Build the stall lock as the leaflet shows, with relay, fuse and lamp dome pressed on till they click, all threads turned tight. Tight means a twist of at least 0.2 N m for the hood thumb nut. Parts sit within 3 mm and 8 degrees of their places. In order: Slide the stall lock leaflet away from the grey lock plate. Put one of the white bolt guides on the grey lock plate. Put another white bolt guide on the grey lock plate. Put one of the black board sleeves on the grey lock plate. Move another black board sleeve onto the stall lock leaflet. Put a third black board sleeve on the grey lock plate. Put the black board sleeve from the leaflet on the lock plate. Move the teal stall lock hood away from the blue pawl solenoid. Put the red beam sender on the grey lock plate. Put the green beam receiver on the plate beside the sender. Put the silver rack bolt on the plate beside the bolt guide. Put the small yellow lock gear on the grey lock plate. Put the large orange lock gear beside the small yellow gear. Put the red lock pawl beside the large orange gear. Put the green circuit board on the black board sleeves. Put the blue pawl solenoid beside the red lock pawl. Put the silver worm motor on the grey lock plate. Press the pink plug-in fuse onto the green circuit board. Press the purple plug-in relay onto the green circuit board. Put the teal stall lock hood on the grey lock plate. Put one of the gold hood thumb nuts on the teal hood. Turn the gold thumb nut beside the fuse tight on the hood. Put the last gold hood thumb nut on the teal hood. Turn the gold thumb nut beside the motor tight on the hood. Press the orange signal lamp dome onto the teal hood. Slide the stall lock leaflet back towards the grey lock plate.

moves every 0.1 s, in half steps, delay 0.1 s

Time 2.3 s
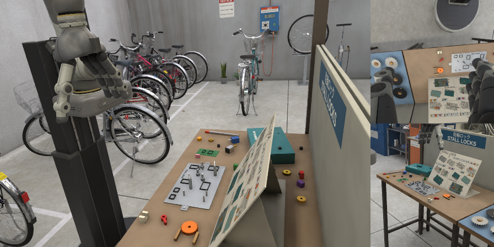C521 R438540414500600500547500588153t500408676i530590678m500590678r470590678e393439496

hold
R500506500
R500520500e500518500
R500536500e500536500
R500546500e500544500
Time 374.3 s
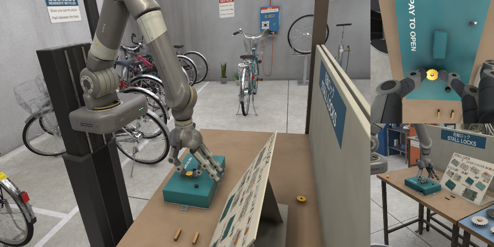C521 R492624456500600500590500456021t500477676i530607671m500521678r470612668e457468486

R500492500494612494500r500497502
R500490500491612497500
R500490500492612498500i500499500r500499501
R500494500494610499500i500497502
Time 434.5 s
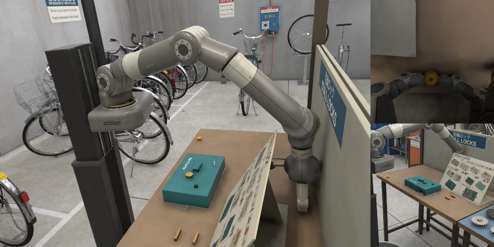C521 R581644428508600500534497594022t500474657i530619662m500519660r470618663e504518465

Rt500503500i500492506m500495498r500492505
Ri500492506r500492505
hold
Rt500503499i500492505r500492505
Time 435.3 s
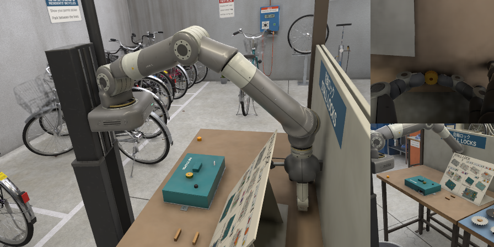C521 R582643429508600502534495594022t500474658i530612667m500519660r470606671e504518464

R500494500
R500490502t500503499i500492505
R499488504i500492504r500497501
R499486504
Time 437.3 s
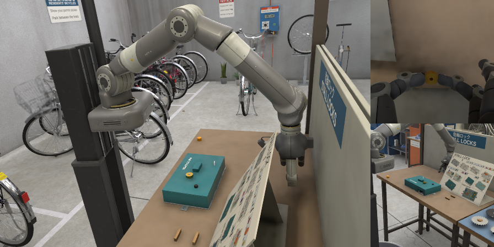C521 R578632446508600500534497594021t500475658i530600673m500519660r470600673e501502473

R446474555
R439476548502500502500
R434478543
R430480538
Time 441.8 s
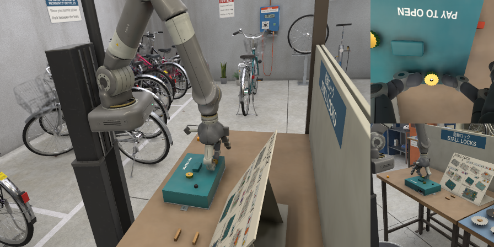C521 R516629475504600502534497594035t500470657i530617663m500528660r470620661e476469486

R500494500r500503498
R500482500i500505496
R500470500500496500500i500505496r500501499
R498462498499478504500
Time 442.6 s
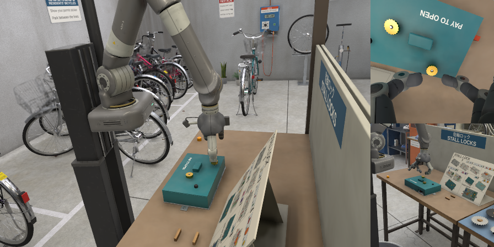C521 R516619474500600501505499600035t500470658i530624658m500528660r470624657e469464488

R500496500
hold
hold
Rt500500501m500501501
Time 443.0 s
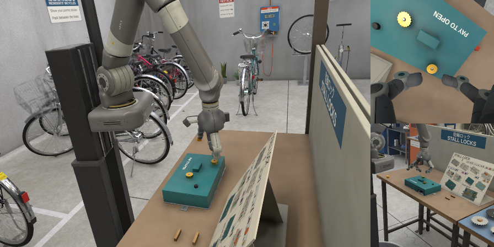C521 R516617474500600501489499599035t500470658i530624657m500528660r470624657e467464488

Rt500493508m500508507
Rt500476518m500527518
Rt500456520m500548519
Rt500447511m500552510
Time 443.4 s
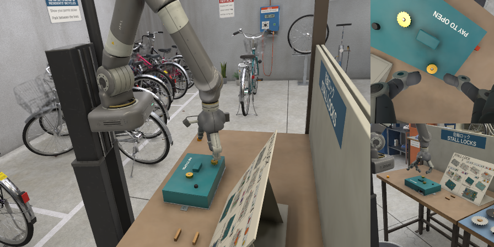C521 R516618474500600501490499599051t500463666i530624657m500537668r470624657e467464488

Rt500463503
Rt500476497m500517498
hold
Rm500502499
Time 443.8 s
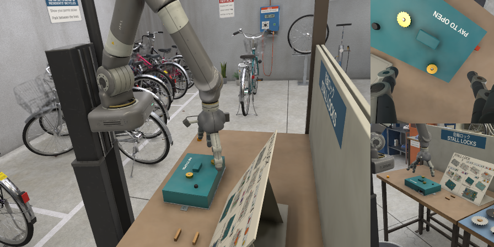C521 R516618474500600501490499599153t500413678i530624657m500588679r470624657e467464488

Rt500502499m500496500
R500500500500498500500t500511500m500488500
R500500500500494500500m500489500
R500500500500488500500t500510499m500490499
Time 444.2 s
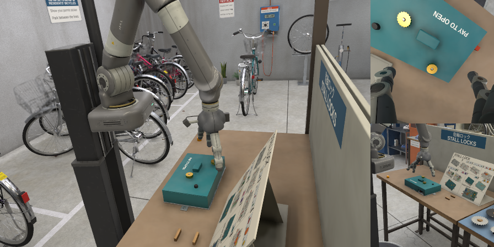C521 R516618474500600501489499599150t500412677i530624657m500585679r470624657e467464487

R500500500500484500500t500508499m500490499
R500500500500480500500t500507499m500489499
R500500500500476500500t500506500m500488500
R500500500500472500500t500507500m500488500
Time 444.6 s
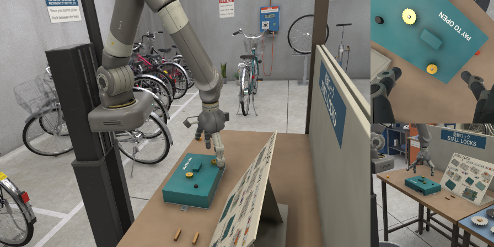C521 R516618474500600501477499597124t500424676i530624657m500571678r470624657e467464487

R500500500500470500500t500507500m500487501
R500502500500470500500t500508499m500488500
R500506500500472500500t500508500m500488500
R500508500500472500500t500509500m500488500
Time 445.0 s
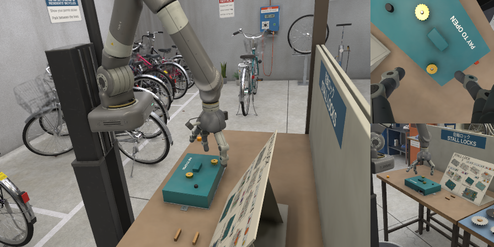C521 R516618474500600501456499590102t500431676i530624657m500556678r470624657e466464485

R500510500500472500500t500509500m500488500
R500510500500476500500t500510500m500488500
R500510500500480500500t500510500m500488500
R500512500500484500500t500510500m500488500
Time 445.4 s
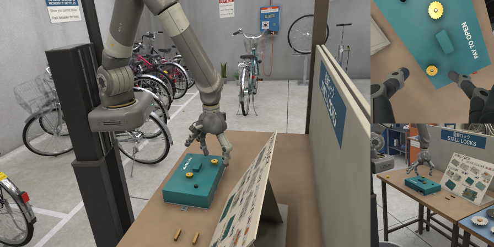C521 R516620474499600501438499579078t500441676i530624657m500542678r470624657e467466482

R500512500500486500500t500509500m500489500
R500512500500492500500t500511500m500495500
R500510500t500512500m500496500
R500508500t500512500
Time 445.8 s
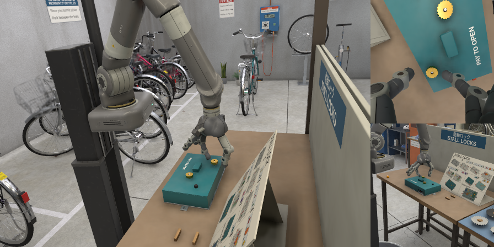C521 R516623474499600501431498572055t500451676i530624657m500530678r470624657e469467480

R500508500t500512500
Rt500504500m500499500
R500504500t500509498i500497502m500486496r500497503
Rt500504500i500501500m500501500r500501500
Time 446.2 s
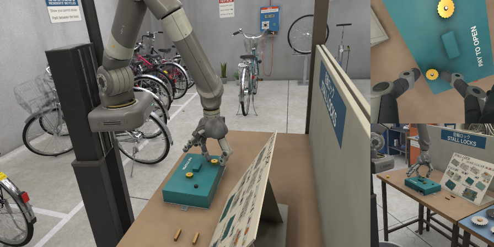C521 R516624474499600501431498572041t500463676i530624657m500528678r470624657e470468480

Rt500505500m500503501
Rt500503500r500501499
hold
Rt500504500m500495500
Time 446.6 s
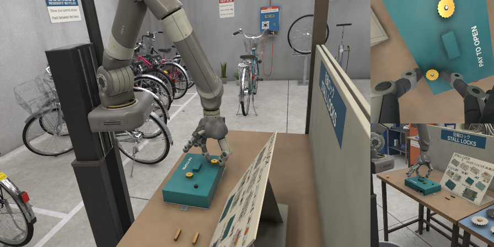C521 R516625474499600501431498572036t500468676i530625657m500527678r470624658e470468480

R500498500t500505500
R500498500498498498500m500494499
Rt500505500m500494500
Rt500505500m500495500
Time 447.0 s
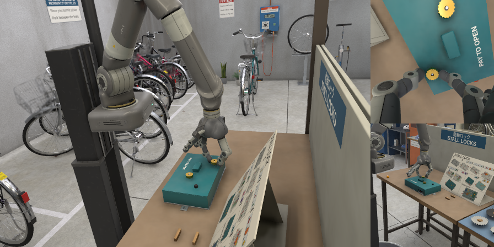C521 R516624474499600500430499572028t500473676i530625657m500523678r470622659e470468480

Rm500500499
Rt500499500m500498499
Rt500502499i500498502m500493498r500502498
R500502500t500505498i500493506m500488496r500497502
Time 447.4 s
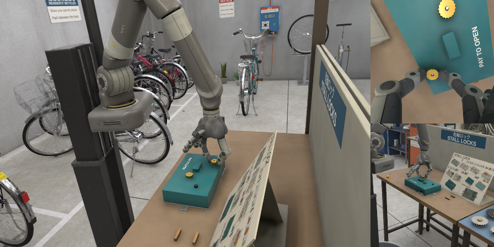C521 R516624474500600500430500572024t500475676i530625657m500522678r470622659e470468481

Rm500489497r500493506
Ri500492506r500492506
Ri500492506r500494505
Ri500492506r500495504
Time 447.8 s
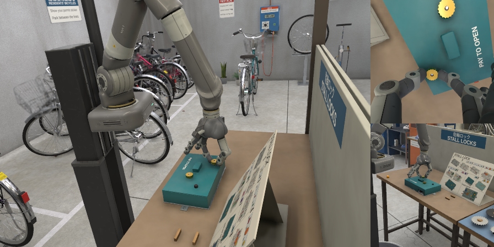C521 R516624474500600500430500572021t500476675i530617663m500521678r470613667e470468481

R500500500500508500500t500506498i500492505m500489496r500494504
R500500500500546500500i500492505m500488496r500496502
R500500500500584500500i500492505m500487496
R500500500498600500500i500492505
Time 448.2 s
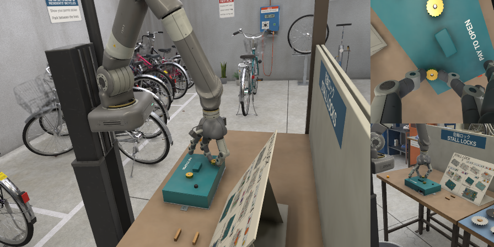C521 R516624474500600500449499586021t500476675i530607670m500520678r470604673e471468482

R500500500500604500500i500492505m500488496
R500496500504610499500t500507498i500493504
R500494498506612499500
R500492498507612496500e498492521
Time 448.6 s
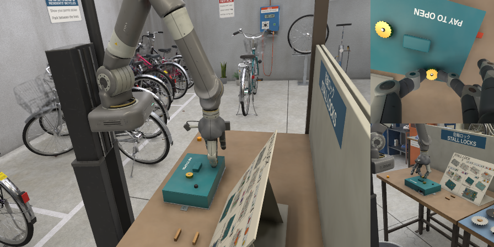C521 R516624474501600502529498596021t500476675i530598675m500520678r470602674e473467487

R500490498507612494500
R498492498503610495500
R498496500502606498500
R500500502500604500500t500503499i500501499m500494498r500508495
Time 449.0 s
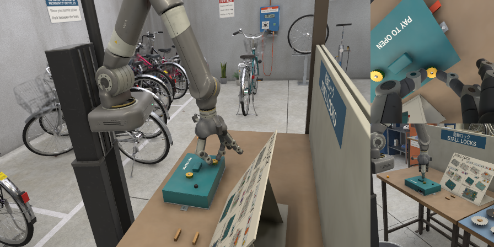C521 R516623474507600503591493541016t500478675i530597676m500517677r470602674e473465493

R498504502500604502500i500505497r500510493
R498504502500606502500i500507496m500497500r500511493
R498504502500604500500i500507496r500509494
R498506502498604500500i500506497
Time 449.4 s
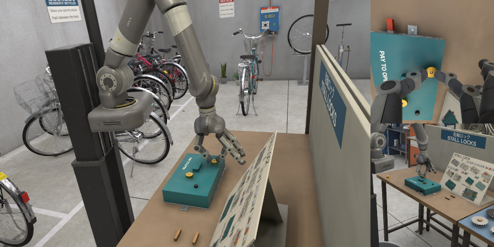C521 R516622474507600498592493462012t500479675i530602673m500514676r470608670e476465503

R500506502500604502500
R500506502500604502500e535522568
R498506500500604502500i500501499r500502499
R498506502498604502500
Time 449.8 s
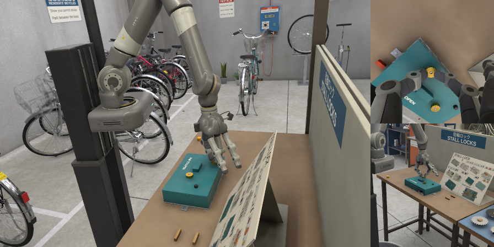C521 R516622474504600494546493411012t500479675i530607670m500513676r470614666e482468516

R500506500498604502500
R500506500500604500500
R498506500500604500500
R498506502500606502500t500502500m500497499
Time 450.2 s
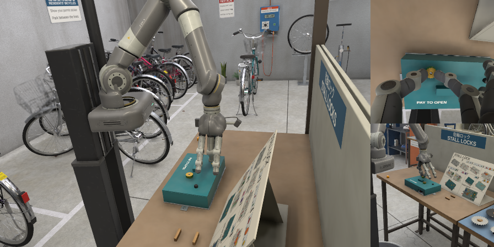C521 R516622474498600494458493409011t500479674i530607670m500513676r470613667e488474530

R498506502500606502500t500503500i500499500m500496499r500501499
R498508502500604500500t500504499i500497502m500495498r500499500
R498508502500604500500i500495503m500494498r500499501
R498508502500604502500t500504499i500494504m500493498r500499500
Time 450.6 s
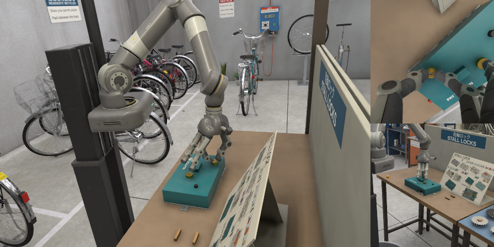C521 R516622474494600497405494468010t500480674i530606671m500514676r470610669e495483541

R500508502500604502500i500493504m500492498r500501499
R500508502502604500500i500494503r500500499
R498508502502598500500r500502499
R500508502500560500500i500497501
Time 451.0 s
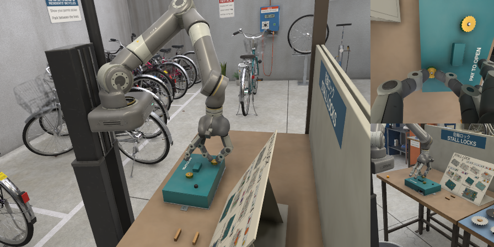C521 R516622474494600503411493546009t500482674i530598675m500514677r470604672e500493548

R500508502500520502500i500497501m500492497
hold
Rr500501499
Rr500501499
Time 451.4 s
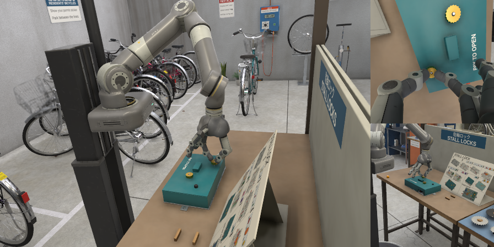C521 R516622474494600504421493561009t500483674i530595676m500514677r470607671e502497550

R500506502t500499500i500508496m500496498r500505496
R500504502500490500500t500495501i500520489m500504500r500515489
R500502502500450500500t500492502i500522487m500509502r500514490
R498500500500410500500t500491502i500520487m500510502r500519485
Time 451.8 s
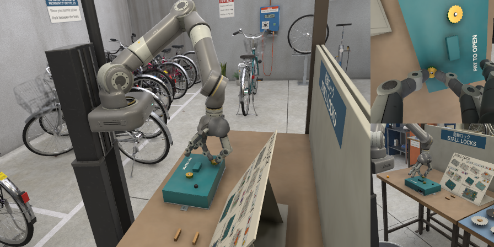C521 R516622474494600503417493555012t500481674i530607670m500515676r470610669e501497550

R498500498500392502500t500493502i500514489r500512490
R498500500500390502500t500497500i500508493
R498502502500390500500t500499500m500501500r500502498
R498502500500390500500
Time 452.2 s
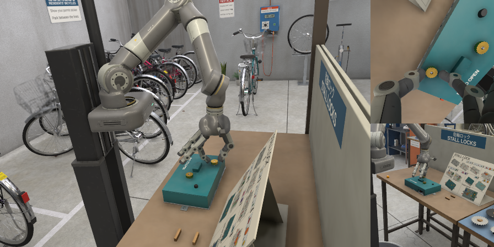C521 R516622474493600498403493478028t500474676i530624658m500524678r470625657e497487544

R500500500500390500500
R500500500500392500500
R498500500500392500500
R498500500500392500500
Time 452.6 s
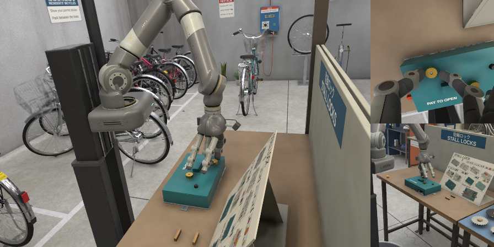C521 R516623474496600494444493418028t500474676i530624657m500524678r470624657e491477534

R500500500500392502500
R500500500500392502500
R500500500502392500500
R498500500502392500500
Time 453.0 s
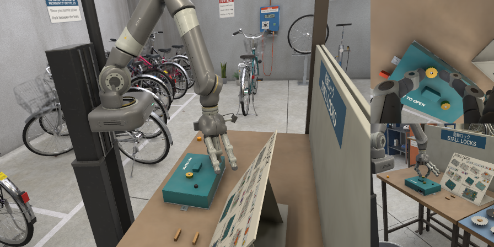C521 R516623474502600493534493406028t500474676i530624657m500524678r470624657e484470521

R498500498500392500500
R500500500500392500500
R500500500502392500500e478492443
R500500498502390500500
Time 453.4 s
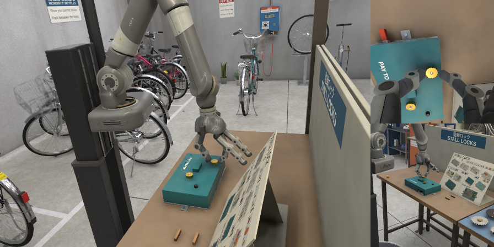C521 R516623474506600497592493462028t500474676i530625657m500524678r470624657e478466506

R500500498500390500500
R500500500500392500500
R500500500502392502500
R500502498502392502500
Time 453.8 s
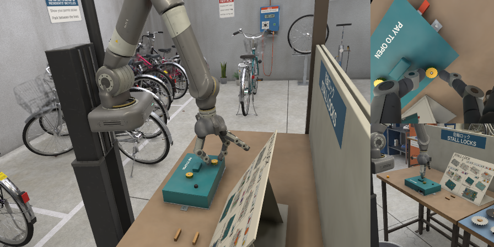C521 R516623474506600503590493544028t500474676i530625657m500524678r470624657e474465495

R500502498500392500500
R500500500500392500500
R500500502500392500500
R502500500502400500500
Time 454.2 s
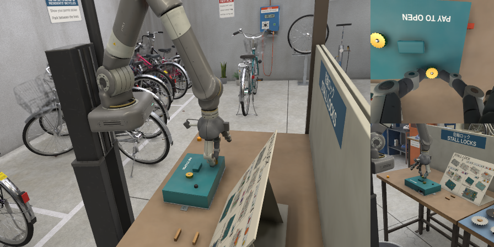C521 R516623474502600506527494596028t500474676i530625657m500524678r470624657e471466486

R500500500502438500500
R500500500500480500500
hold
hold
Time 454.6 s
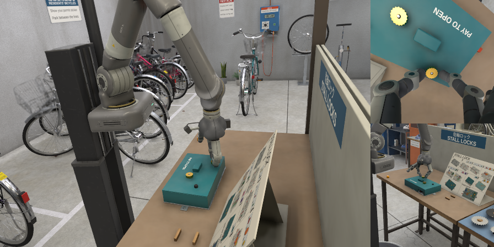C521 R516623474499600507489493599028t500474676i530625657m500524678r470624657e470468481

Rt500504500m500495500
R500500500500500500500t500505500
R500500500m500495500
Rt500499500m500494500
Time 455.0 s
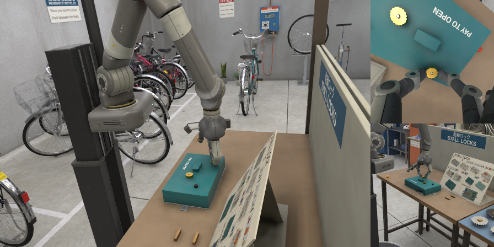C521 R516623474499600507489493599022t500476676i530625657m500521678r470624657e470468481

Rt500502499m500496499
Rt500505498i500496504m500492497r500496503
R500500500500508500500t500506498i500494505r500494505
R500502500500546500500t500507498i500493506m500493497r500492506
R500502500500588500500i500492506r500492506e510494528
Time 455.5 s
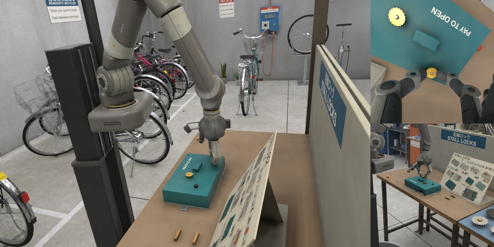C521 R516623474500600507496493600019t500477676i530620661m500519678r470620661e470468481

R498502500500608500500i500492506r500492506
R498502500500610500500t500505499i500493505r500494504
R500502500500608500500i500495504m500493498r500496503
R500502502500608500500i500498502
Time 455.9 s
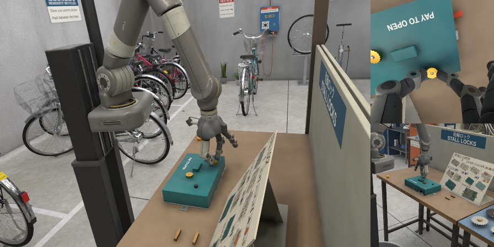C521 R516623474505600505569493572018t500478676i530612667m500519678r470611667e472466488

R500500502500610500500i500499500
R500502500500610500500i500501499
R500502500498608500500r500501500
R500502500498608500500
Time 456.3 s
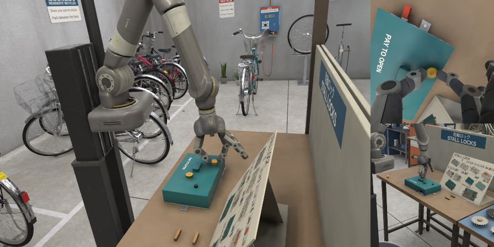C521 R516623474507600500600493496018t500477676i530611668m500518678r470610668e475465497

R500502500500608500500
R500502500500608500500i500499500r500502498e533514567
R502502500500610500500r500503497
R502502502498610502500
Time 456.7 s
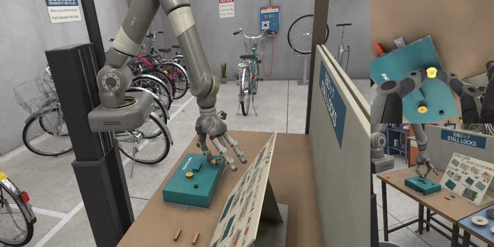C521 R516623474505600495564493423018t500477676i530611667m500518678r470612667e480467511

R500504500500608502500r500499501
R500504500500608500500
R500502498498610500500
R500502500498610500500
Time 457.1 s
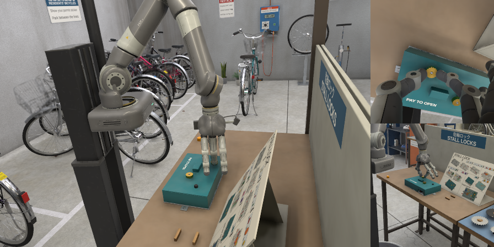C521 R516623474499600494485494401017t500477676i530611667m500518678r470613667e487472525

R500504500500608500500t500506498r500501499
R500504498500608502500
R500504498500608502500
R500504498500610500500r500499500
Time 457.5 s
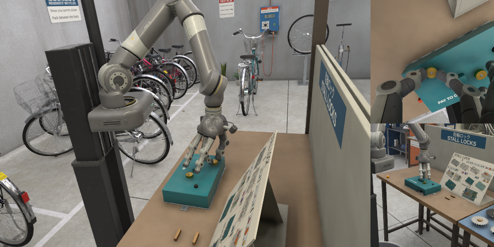C521 R516623474494600496416493445017t500477676i530611667m500517678r470613667e494481538

R500504498500610500500
R498504498500608502500
R498504500500608502500
R498504500500602500500
